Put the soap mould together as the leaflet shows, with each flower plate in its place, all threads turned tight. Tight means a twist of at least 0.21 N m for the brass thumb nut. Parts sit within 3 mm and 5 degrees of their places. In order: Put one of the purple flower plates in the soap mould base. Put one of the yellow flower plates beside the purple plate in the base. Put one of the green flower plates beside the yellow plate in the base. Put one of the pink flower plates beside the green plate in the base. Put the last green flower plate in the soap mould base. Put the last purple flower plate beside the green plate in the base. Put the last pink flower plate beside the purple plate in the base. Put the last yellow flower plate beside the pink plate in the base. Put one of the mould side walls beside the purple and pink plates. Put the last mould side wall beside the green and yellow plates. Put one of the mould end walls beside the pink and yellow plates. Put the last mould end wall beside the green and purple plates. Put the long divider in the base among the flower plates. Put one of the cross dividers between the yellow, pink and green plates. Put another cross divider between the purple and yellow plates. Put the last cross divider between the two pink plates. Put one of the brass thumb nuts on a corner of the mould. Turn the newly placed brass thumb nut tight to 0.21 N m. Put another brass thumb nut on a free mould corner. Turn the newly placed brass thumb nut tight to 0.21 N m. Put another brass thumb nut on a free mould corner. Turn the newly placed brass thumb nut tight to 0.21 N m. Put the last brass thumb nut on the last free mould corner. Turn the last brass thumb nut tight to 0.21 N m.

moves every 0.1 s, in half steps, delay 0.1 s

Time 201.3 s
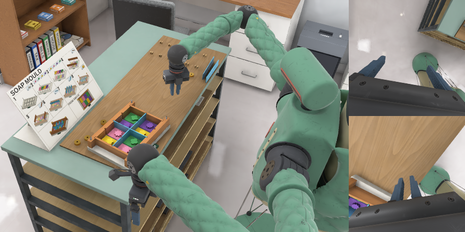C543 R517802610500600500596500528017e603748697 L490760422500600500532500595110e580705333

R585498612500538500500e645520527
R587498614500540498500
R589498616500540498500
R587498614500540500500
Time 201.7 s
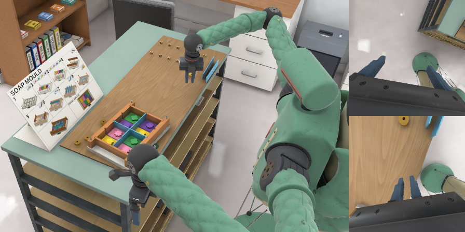C543 R534802633500600500600500501017e635752703 L490760422500600500532500595110e580706333

R587500616500540500500
R587498616500540500500
R583498608500538500500
R572498593500532498500
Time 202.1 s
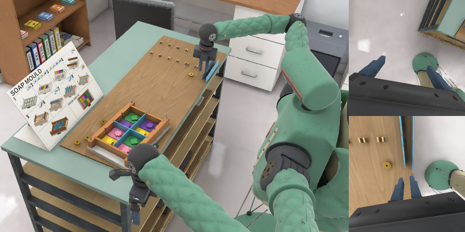C543 R552802657499600500596501473017e666759702 L490760422500600500532500595110e579706333

R559500575500526498500
R534508544502514500500
R513516517502506500500
R504522502
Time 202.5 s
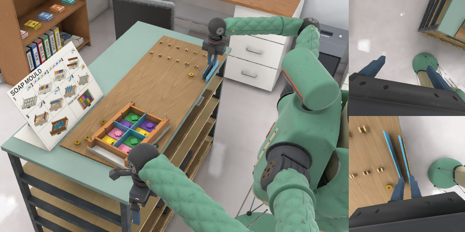C543 R562803670499600500591500458017e684762698 L490760422500600500532500595110e579706333

R502518500
R502510498
hold
hold
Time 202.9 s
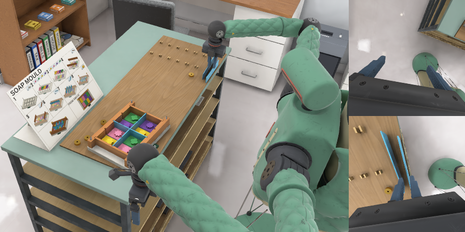C543 R562807670500600500591500458017e685762697 L490760422500600500532500595110e579706333

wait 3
R500496498
hold
R500498498
R500498498
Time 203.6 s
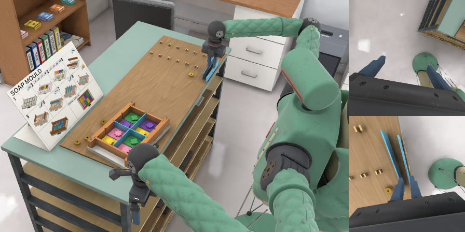C543 R562807670500600500591500458017e684762698 L490760422500600500532500595110e579706333

hold
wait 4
R504500498
R506506496
R506518496
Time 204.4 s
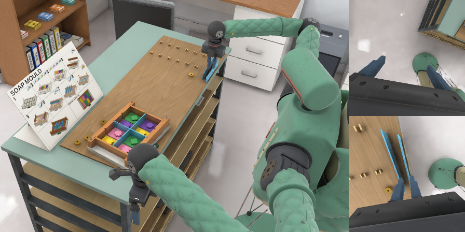C543 R562807670500600500591500458017e684762698 L490760422500600500532500595110e579706333

R504528498
R504532500
R502532498
R502522498
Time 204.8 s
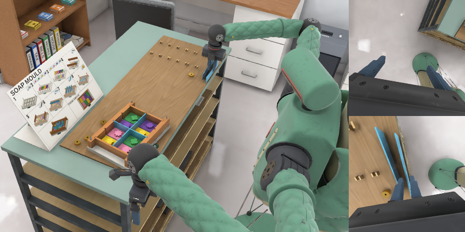C543 R562812670500600500591500458017e685762697 L490760422500600500532500595110e579706333

R500512498
hold
hold
hold
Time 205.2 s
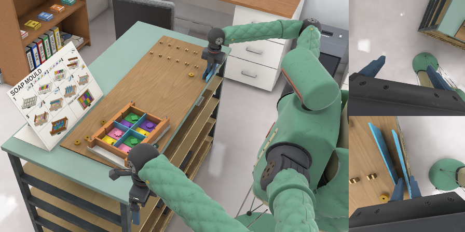C543 R562816670500600500591500458017e685762697 L490760422500600500532500595110e579706333

R502498500500500500483
hold
hold
hold
hold
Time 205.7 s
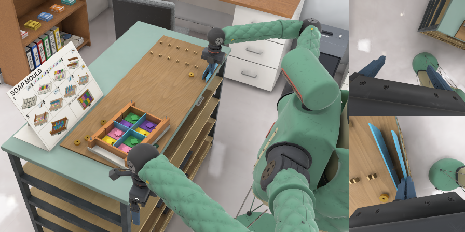C543 R562816670500600500591500458002e685762697 L490760422500600500532500595110e579706333

hold
R502488498
R502476498
R500448498
R496424492500498500500
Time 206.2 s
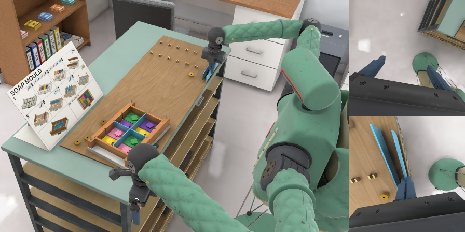C543 R562814670500600500591500458002e685762697 L490760422500600500532500595110e579706333

R481410473500490500500
R464416450502480500500
R442440421502470500500e397474525 Le492500502
R423464398500462500500
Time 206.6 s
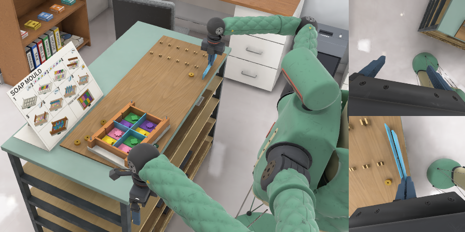C543 R559798665500600500593501464002e678760699 L490760422500600500532500595110e579705333

R409482382500454500500
R409492380502454500500
R417498386502456500500
R419498388500458500500e346468495
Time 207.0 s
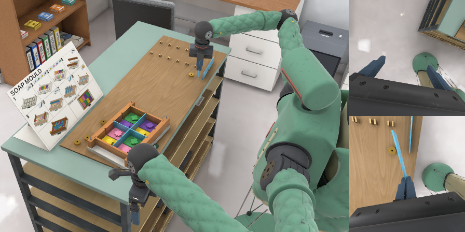C543 R541794643500600501600500493002e650754704 L489760422500600500532500595110e579706333

R415498386500456500500
R413496386500456502500
R413498386500456502500e341480467
R415498390500458502500e348480457
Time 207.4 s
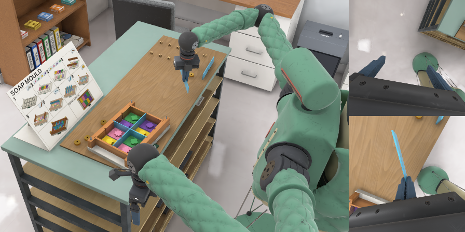C543 R524794620500600502597500524002e618748701 L490760422500600500532500595110e579706333

R415498388500456502500e348480447
R417498392500458502500
R417496392500458502500
R415496390500456502500e363494426
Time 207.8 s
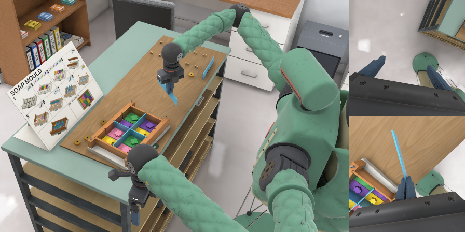C543 R506794597499600502585500552002e588744691 L489760422500600500532500595110e579706333

R415498390502456502500e370490418
R419498394502458502500
R428498405500464502500
R442498423498470502500
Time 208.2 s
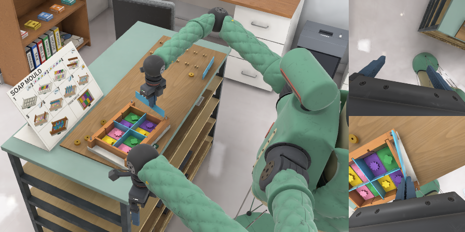C543 R487794573498600503565499576002e561742675 L489760422500600500532500595110e580706333

R462504452500480502500
R483514479500490502500
R498520498
R502522502
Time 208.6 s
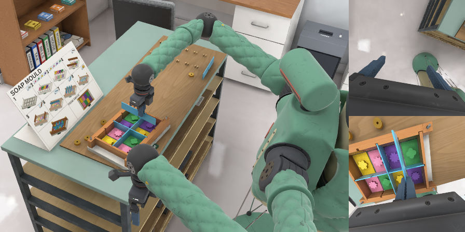C543 R478796561497600502552500585002e550743665 L489760422500600500532500595110e580705333

R502514502
hold
hold
hold
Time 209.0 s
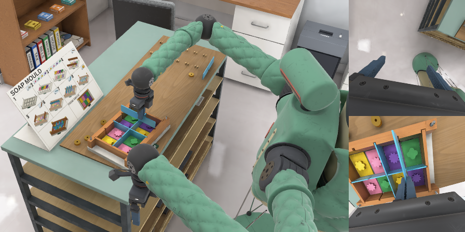C543 R478799561497600502552500585002e550745665 L489760422500600500532500595110e580706333

hold
hold
R504496504
hold
R504496504
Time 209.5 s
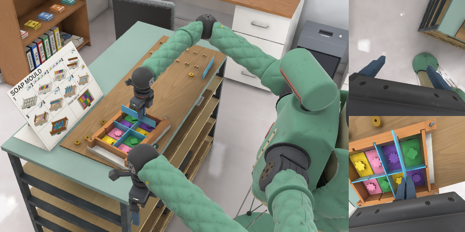C543 R478799562497600502552500585002e550745666 L489760422500600500532500595110e580706333

hold
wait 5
R502498500
R502502498
R502504498
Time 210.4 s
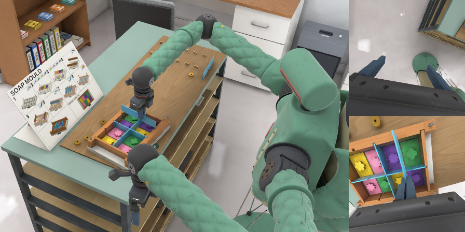C543 R478799562497600502552500585002e550745666 L489760422500600500532500595110e580706333

R502504498
R502502500
R502502502e494498494
R502502502
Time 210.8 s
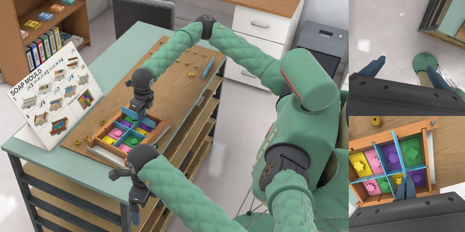C543 R478801561497600502552500585002e550746666 L489760422500600500532500595110e580706333

R502502502
R504502500
R506502500
R506500500498500498500
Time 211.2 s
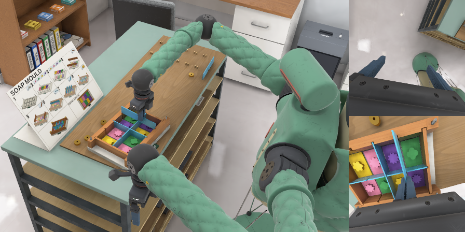C543 R478801561497600502552500585002e550745666 L489760422500600500532500595110e580706333

R504500500
R502500500498500496500
R502500500
R502502502498500498500
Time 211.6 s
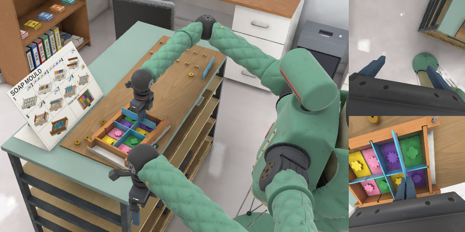C543 R479802561499600501552500585002e550746666 L489760422500600500532500595110e580706333

R502506502
R502508502
R502508502
R502508502
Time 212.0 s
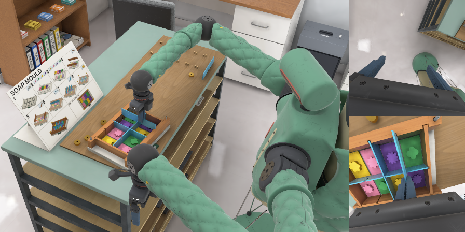C543 R478804561499600500552500585002e550747666 L489760422500600500532500595110e580706333

R502510500
R502510500
R502508502
R502508502
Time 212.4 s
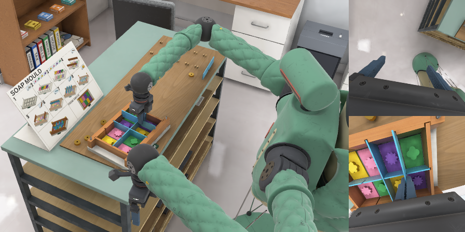C543 R478806561499600500552500585002e550748666 L489760422500600500532500595110e580706333

R502508502
R502508500
R502508500
R504508500
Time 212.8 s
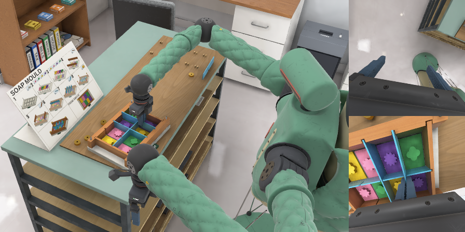C543 R478809561499600500552500585002e550750666 L489760422500600500532500595110e580706333

R504508502
R502506502
hold
R502500500500500500500
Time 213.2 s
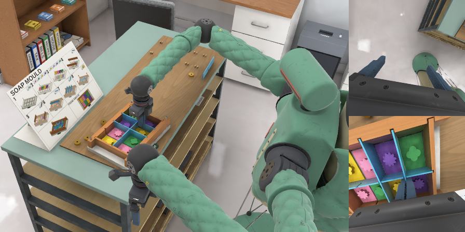C543 R478810561500600500552500585002e550751666 L489760422500600500532500595110e580706333

hold
hold
R502500502500500500511
hold
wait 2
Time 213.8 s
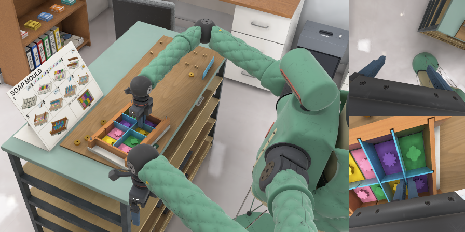C543 R478811561500600500552500585013e549751666 L489760422500600500532500595110e580706333

hold
hold
hold
R502488500
R502476500
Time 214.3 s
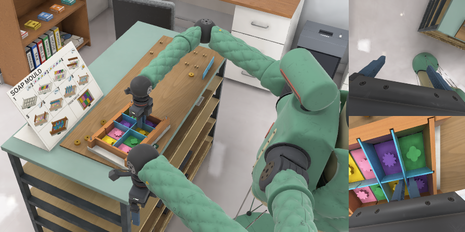C543 R478811561500600500552500585013e549751666 L489760422500600500532500595110e580706333

R504456502
R506444506500502502504
R517452521500508502500
R530470541500514500500e533484528
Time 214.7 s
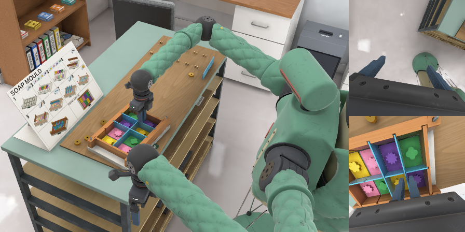C543 R479802562499600500553500585014e550748666 L489760422500600500532500595110e580706333

R549486570500524500500
R566492595500532500500
R577498608500538500500
R579498612500540500500e609510573
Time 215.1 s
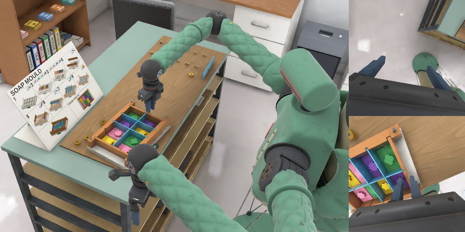C543 R490800578499600500568500574017e563746676 L489760422500600500532500595110e580706333

R577498610500538498500e613506567
R577496610500538498500e617508562
R577498610500538500500e624512556
R577498612500540500500e628516550
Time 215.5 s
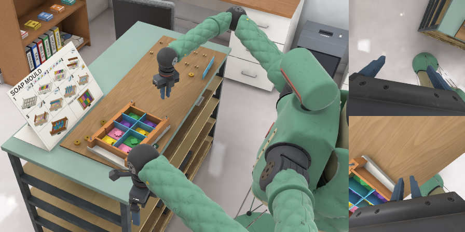C543 R505800600500600500586500552017e588747691 L490760422500600500532500595110e580706333

R579500612500540498500e628518542
R579498610500538498500e629516534
R577498612500538500500e631518526
R577498612500538500500e635516520
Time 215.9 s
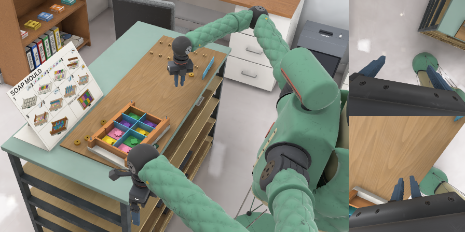C543 R521800623500600500597500526017e616750701 L490760422500600500532500595110e580706333

R579498614500540500500
R579498612500540500500
R579498612500540500500
R577498612500538498500
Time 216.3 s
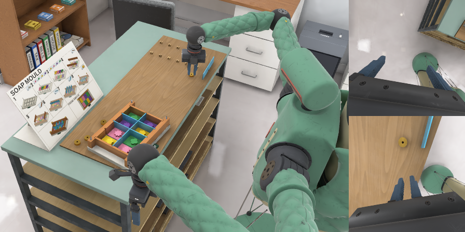C543 R537800646499600500600501498017e646754704 L490760422500600500532500595110e579706333

R579498612500538498500
R575498608502538500500
R566498593502534500500
R551500570500526500500
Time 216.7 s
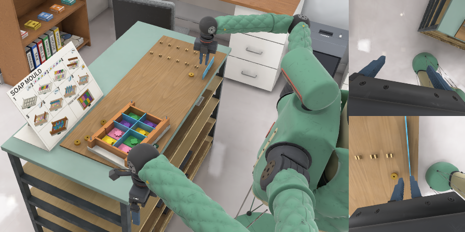C543 R552800669499600500596500471017e671759701 L490760422500600500532500595110e579706333

R532514544500516500500
R513528519
R502530502
R500524498
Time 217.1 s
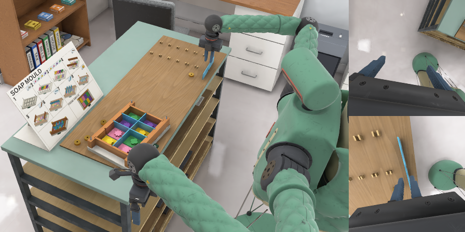C543 R558804677499600499592500462017e681761698 L490760422500600500532500595110e579706333

R502512498
hold
R502496498
hold
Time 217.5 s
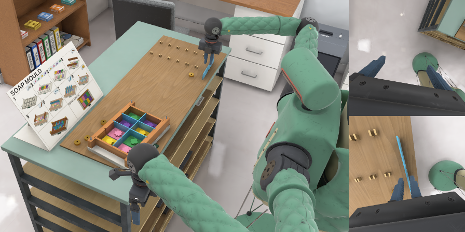C543 R558807677500600500593500462017e682762698 L490760422500600500532500595110e579706333

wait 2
R500498498
R498498496
hold
R500496496
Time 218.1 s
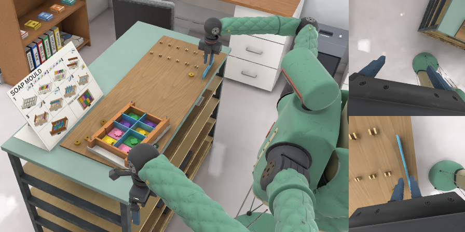C543 R557807676500600500593500462017e682762698 L490760422500600500532500595110e579706333

R502496498
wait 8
R502500498
R504506498
R504518500
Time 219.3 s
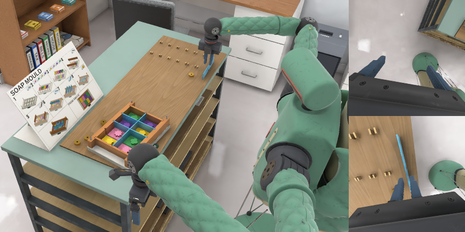C543 R558807676500600500593500462017e681761698 L490760422500600500532500595110e579706333

R502528500
R502534500
R502532498
R502522498
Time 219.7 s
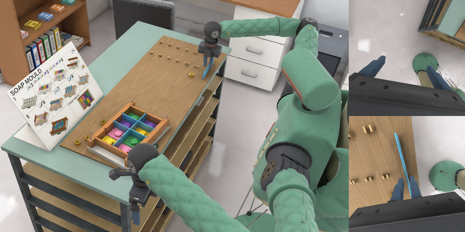C543 R558812676500600500593500462017e682762698 L490760422500600500532500595110e579706333

R502512498
hold
hold
hold
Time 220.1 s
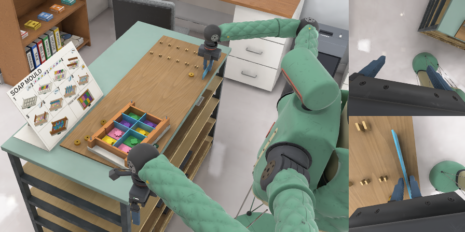C543 R558816676500600500593500462017e682762698 L490760422500600500532500595110e579706333

R502498500500502500483
hold
hold
hold
hold
